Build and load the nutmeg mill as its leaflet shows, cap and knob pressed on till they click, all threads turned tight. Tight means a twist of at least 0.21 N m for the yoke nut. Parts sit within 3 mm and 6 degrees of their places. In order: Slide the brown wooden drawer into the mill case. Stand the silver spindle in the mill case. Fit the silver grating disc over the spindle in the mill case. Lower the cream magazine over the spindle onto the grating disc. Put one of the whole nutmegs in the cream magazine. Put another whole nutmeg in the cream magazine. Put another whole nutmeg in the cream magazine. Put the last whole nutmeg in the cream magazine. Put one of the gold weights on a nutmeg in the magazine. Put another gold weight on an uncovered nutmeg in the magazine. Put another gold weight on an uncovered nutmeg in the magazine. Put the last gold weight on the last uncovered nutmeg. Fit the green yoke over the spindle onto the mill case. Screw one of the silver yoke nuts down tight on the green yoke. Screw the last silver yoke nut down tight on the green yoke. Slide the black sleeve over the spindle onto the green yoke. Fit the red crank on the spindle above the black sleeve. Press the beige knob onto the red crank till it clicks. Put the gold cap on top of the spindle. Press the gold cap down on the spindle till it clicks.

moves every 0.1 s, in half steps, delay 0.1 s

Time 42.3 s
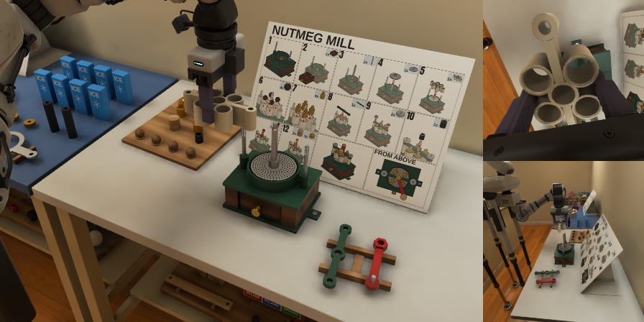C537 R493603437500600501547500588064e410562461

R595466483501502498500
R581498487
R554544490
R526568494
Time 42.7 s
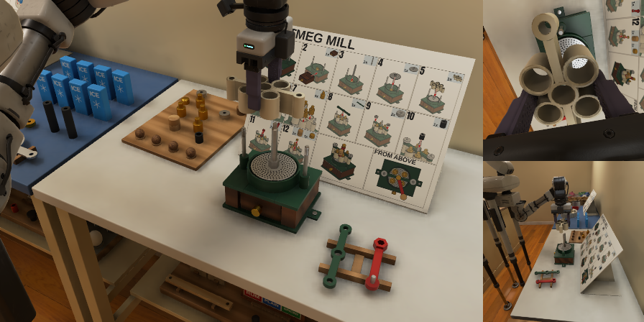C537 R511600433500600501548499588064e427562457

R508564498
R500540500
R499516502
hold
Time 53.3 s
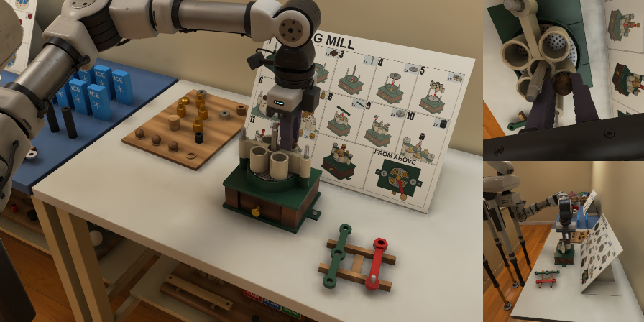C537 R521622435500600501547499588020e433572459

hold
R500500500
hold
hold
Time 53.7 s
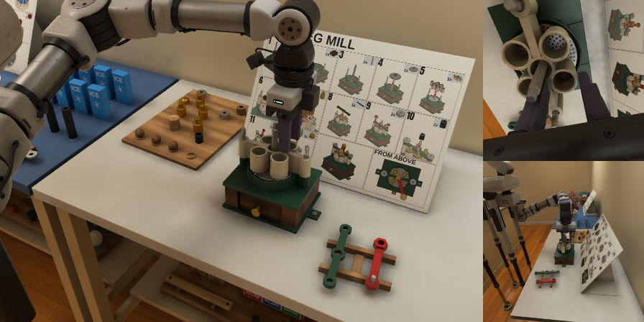C537 R521622435501600500547499588035e433572459

R500490500
R499470502
R495444504
R488420509502500501500
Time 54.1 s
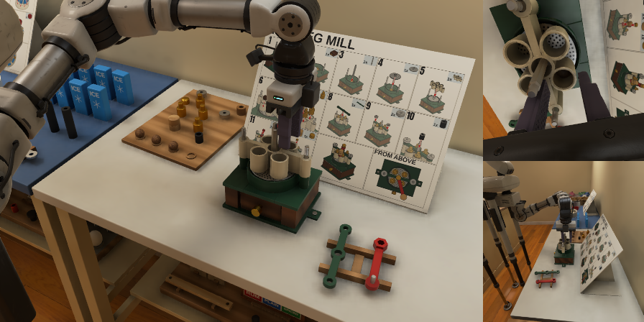C537 R520618435501600500548499588035e432569458

R472418521
R448434535
R429466547
R419502553e417514528
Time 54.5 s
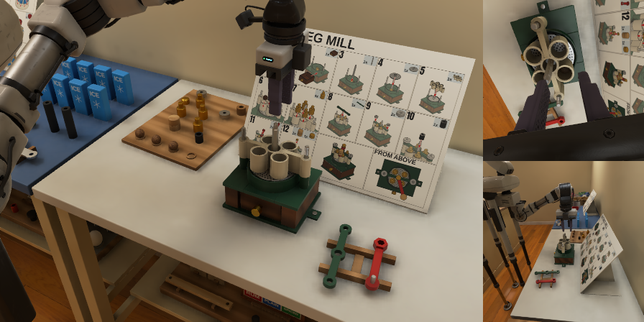C537 R512602441501600501547499588035e422563459

R419532553e414526529
R422550552e416532526
R424556549e416534521
R426560545
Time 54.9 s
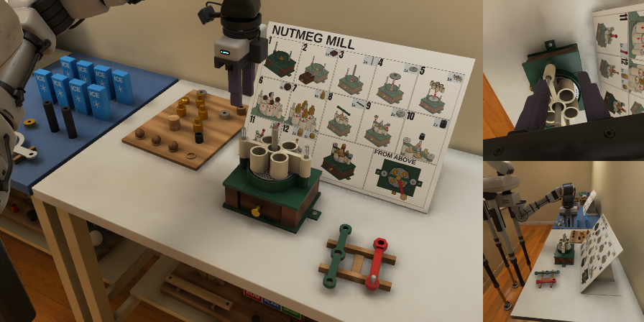C537 R495610452501600501548499588035e404570464

R428564544
R430564545
R430564545
R430564545
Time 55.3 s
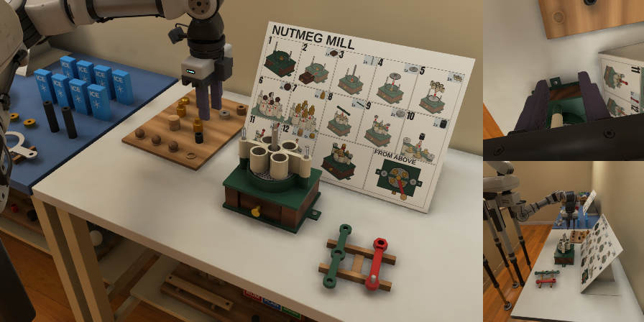C537 R479624462500600501547499588035e387578466

R431564544
R434562543
R441554538
R455542530
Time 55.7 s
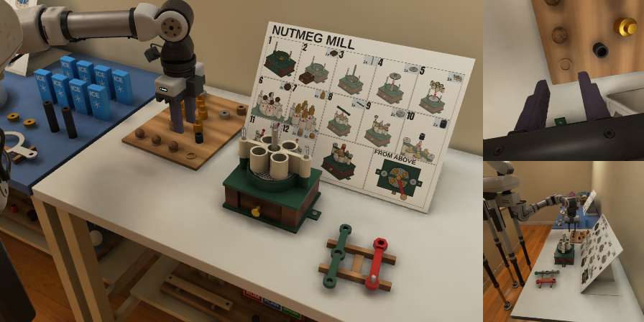C537 R464638472500600501547499588035e372586464

R471526518
R487510506
R496502502500500500500
hold
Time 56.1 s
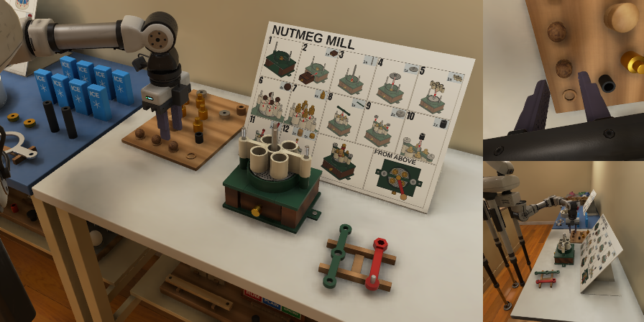C537 R459642475500600501547499588035e369588463

hold
R502520501
R501540503
R499546502
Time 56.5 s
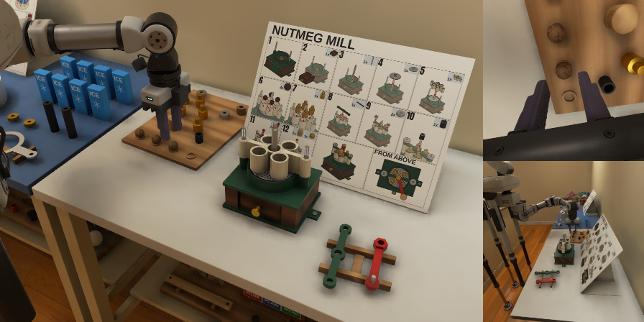C537 R459645476500600501547499588035e369590464

R499540502
R500522500
hold
hold
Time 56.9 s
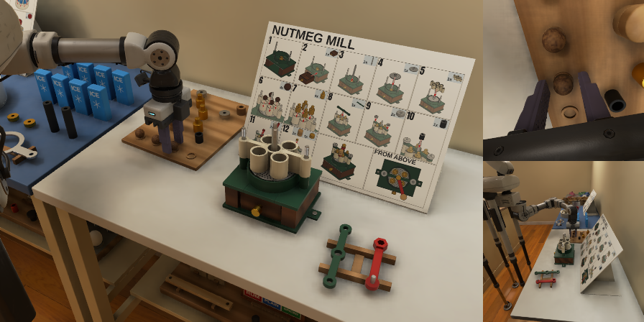C537 R459652476500600501547499588035e369593464

R500500500
R500500500500500500465
hold
hold
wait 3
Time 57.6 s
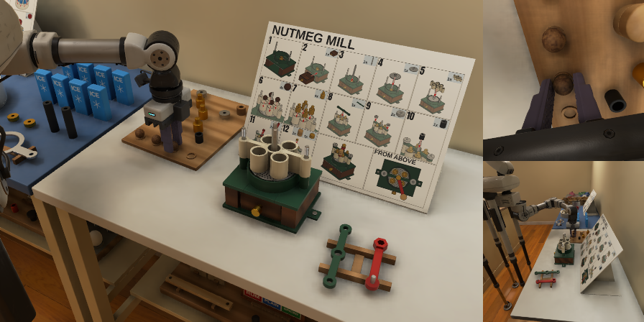C537 R459652476500600501547499588020e369593464

R500496500
R501478498
R506458494
R520438481
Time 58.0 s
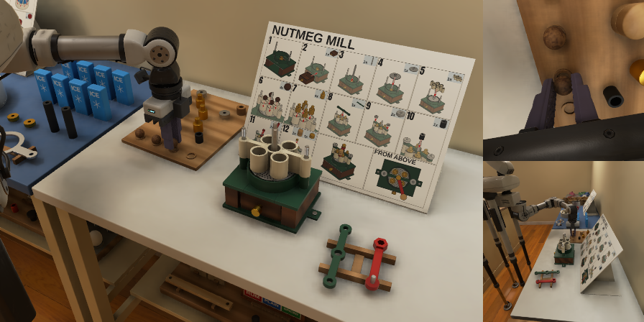C537 R459647475500600501547499588020e369590464

R537426468
R552430454
R561438443
R565444438
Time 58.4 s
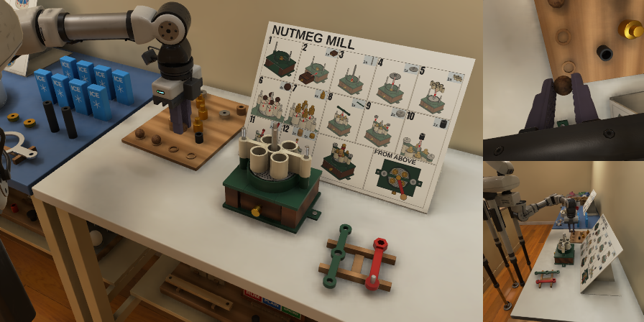C537 R470632466500600501547499588020e379581465

R568446438
R569446436
R568446438
R568446438
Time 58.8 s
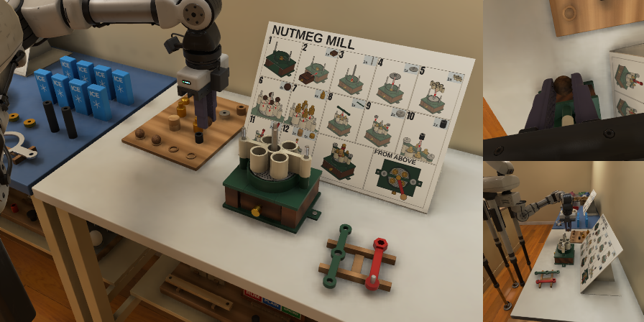C537 R485620452500600501548499588020e395573465

R568448438
R570456434
R571472432
R562512441
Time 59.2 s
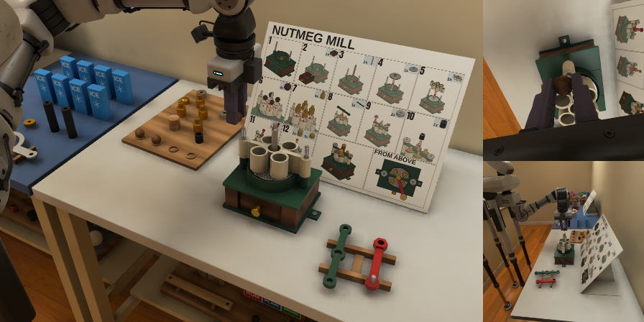C537 R500611437500600501548499588020e414567462

R546548455
R527560476498500499500
R509550492
R500528500
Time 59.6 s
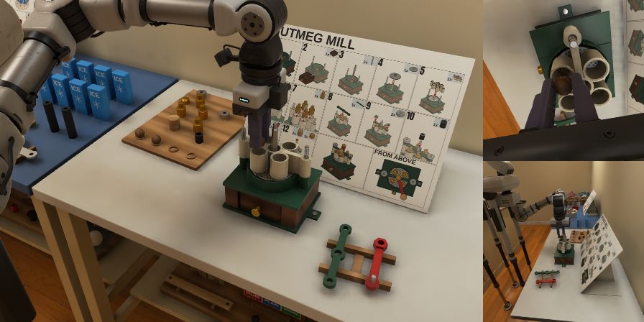C537 R507622431500600500547500588020e421570462

R498510499
hold
hold
R499498502500500500515
hold
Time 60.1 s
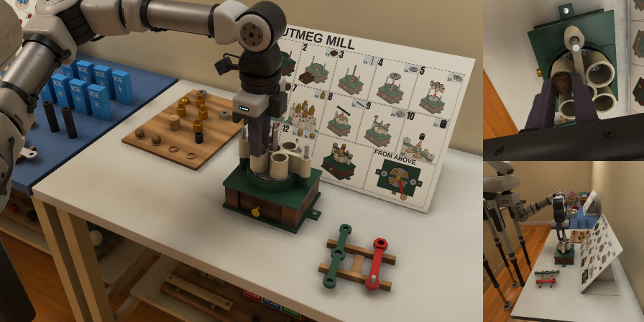C537 R506623431500600500548499588020e421571462

hold
hold
hold
hold
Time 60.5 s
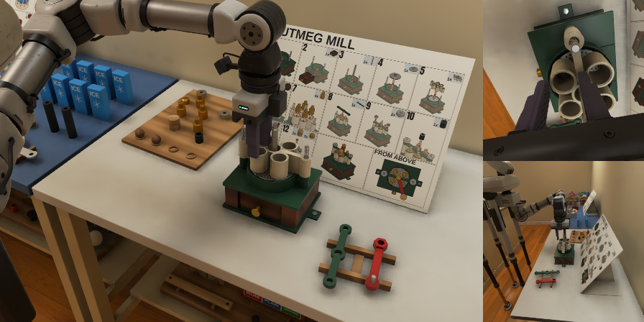C537 R506623431500600500548499588035e421571462

R500498500
R499478502
R497456505
R479442520
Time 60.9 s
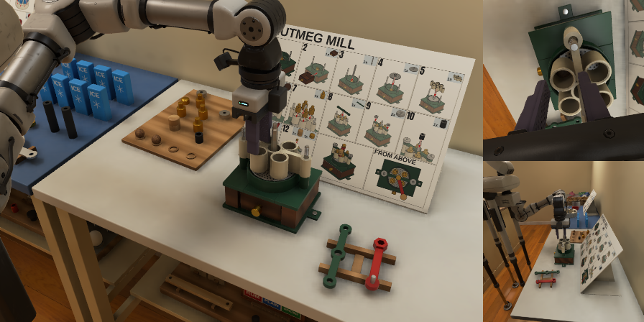C537 R506618432501600500548499588035e420569462

R458442538
R439472555
R426510564e417522519
R424536567
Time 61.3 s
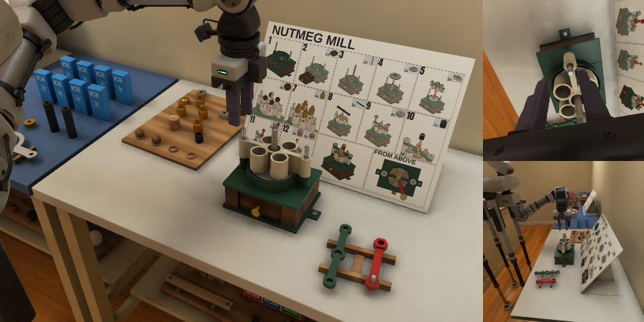C537 R494612442501600500548499588035e406569464

R425546566
R426550564
R426550564
R425550566
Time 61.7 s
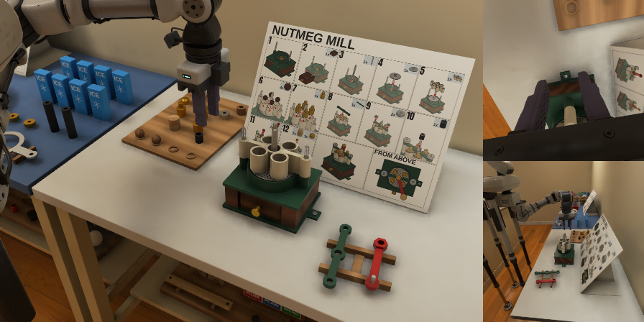C537 R477623457500600500547499588035e388576466

R426550564
R426550564
R428550565
R429548563
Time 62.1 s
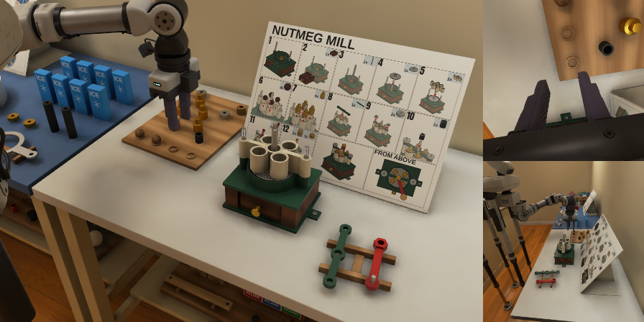C537 R461634471500600500548500588035e371584464

R434546559
R445538547
R460526534
R477514519
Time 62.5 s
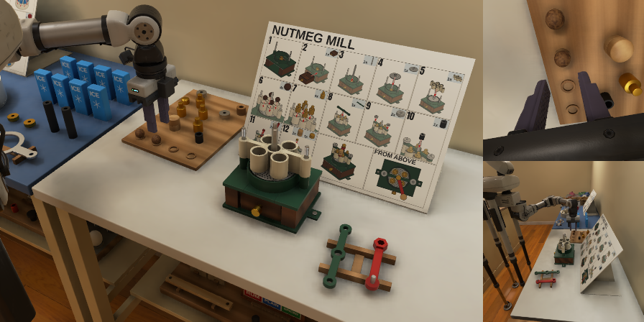C537 R449642482500600500548500588035e361589460

hold
hold
hold
hold
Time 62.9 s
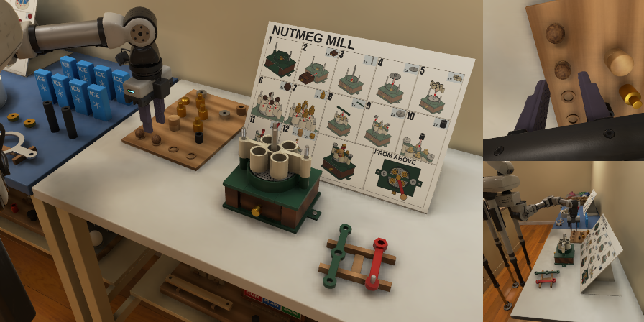C537 R448642483500600500547500588035e360590460

R500520500
R501540498
R499546497
R500538500
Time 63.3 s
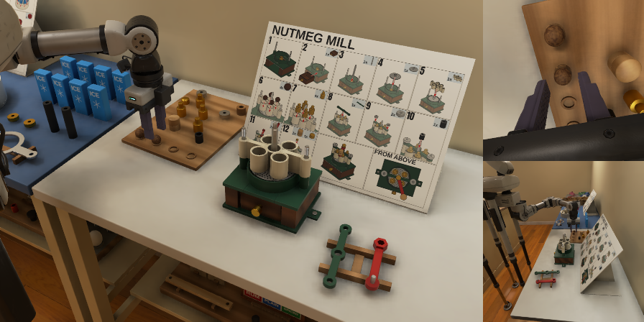C537 R448649483500600500547500588035e360593460

R500524500
hold
hold
hold
R500500500501500498465
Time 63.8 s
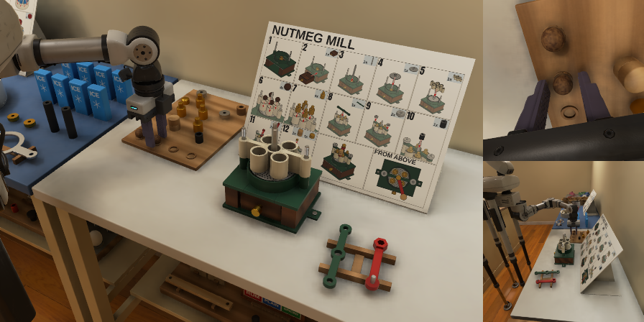C537 R448652483500600501547500588035e360594460

hold
R500500500500500500500
hold
hold
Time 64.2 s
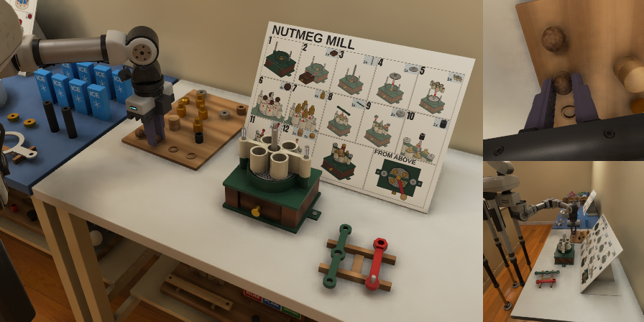C537 R448652483500600501547499588020e360594460

hold
R501490498
R506472494
R521456484
R539446467
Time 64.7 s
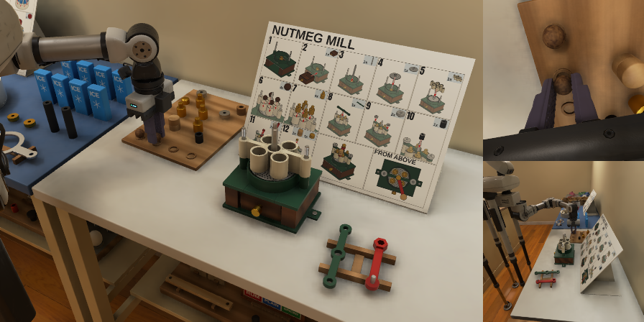C537 R449648482500600501547499588020e361592461

R555442453
R562440448e555472517
R565442447
R565442447
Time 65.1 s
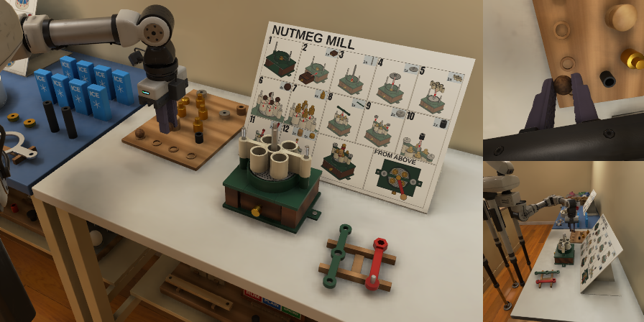C537 R461635471500600501547499588020e373585464

R566440446
R566440446500500500500
R565442447
R565442447
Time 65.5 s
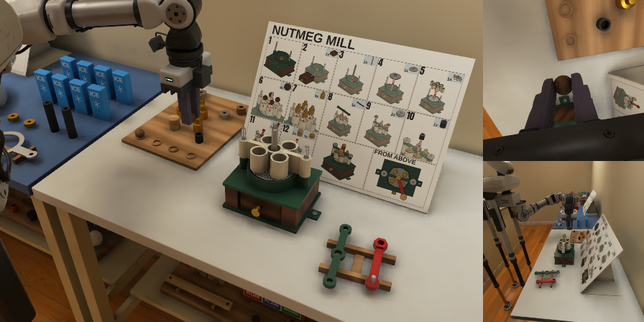C537 R476622459500600501547499588020e388576466

R565440447
R565442447
R567446444
R570450443
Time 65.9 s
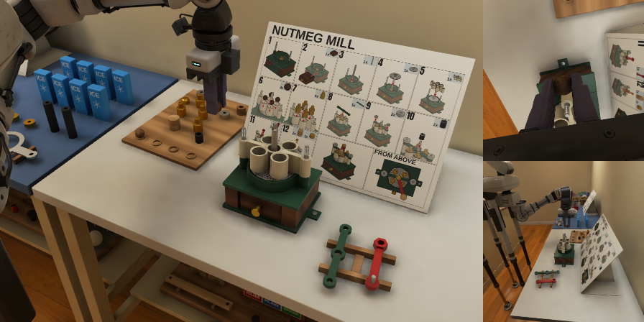C537 R490610447500600501547499588020e404568463

R572458442
R574472439
R573498438
R567532444
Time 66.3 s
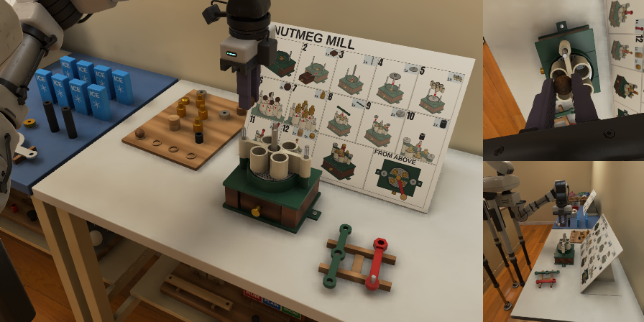C537 R506602434500600501548499588020e423563458

R550562457
R530582476
R513580489
R504564493
